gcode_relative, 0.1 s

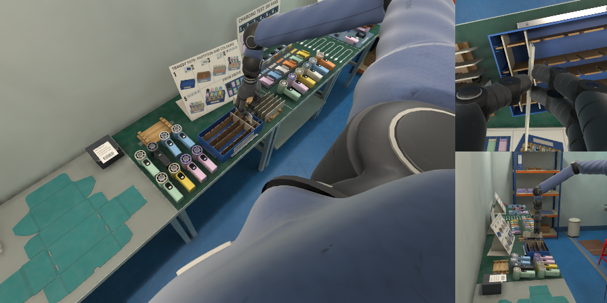R 628 -612 950, 1 0 -100, 15 99 0, 0, tips 0 -11 175, 15 9 177, -15 9 178. Base. Camera 110 -56 1720, 43 -35 -83, -64 -77 0

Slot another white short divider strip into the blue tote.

G91 G1 X-4.7 Y5.9 Z-5.9 A0.0 B0.1 C3.3 S0.0
